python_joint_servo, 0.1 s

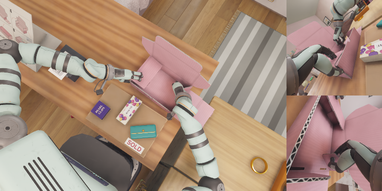R joints 46 44 -42 105 55 -69 18, 558 -137 34, 37 -19 -91, 60 79 8, 0, tips 15 30 91, 16 42 92, 5 38 52. L joints 66 62 -76 118 31 -25 61, 476 58 67, 26 -35 -90, -53 73 -43, 42, tips 12 -13 104, 17 -65 105, 3 -70 105. Torso joints 259. Base. Camera 227 -119 976, 23 11 -97, 53 -85 2
right.servo_j([0.807, 0.773, -0.735, 1.827, 0.966, -1.210, 0.319])
right.gripper.move(0.000)
right.move_thumb(0.015, 0.030, 0.091)
right.move_index(0.016, 0.042, 0.092)
right.move_middle(0.005, 0.038, 0.052)
left.servo_j([1.146, 1.087, -1.333, 2.060, 0.540, -0.428, 1.057])
left.gripper.move(0.042)
left.move_thumb(0.012, -0.013, 0.104)
left.move_index(0.017, -0.065, 0.105)
left.move_middle(0.003, -0.070, 0.105)
torso.move(0.259)
base.move(0.000, 0.000, 0.000)

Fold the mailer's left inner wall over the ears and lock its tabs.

right.servo_j([0.806, 0.770, -0.738, 1.824, 0.965, -1.206, 0.317])
right.move_thumb(0.021, 0.049, 0.080)
right.move_index(0.020, 0.026, 0.079)
left.servo_j([1.247, 1.077, -1.437, 2.012, 0.608, -0.360, 0.990])
left.gripper.move(0.030)
left.move_thumb(0.013, -0.018, 0.104)
left.move_index(0.018, -0.063, 0.105)
left.move_middle(0.004, -0.071, 0.105)
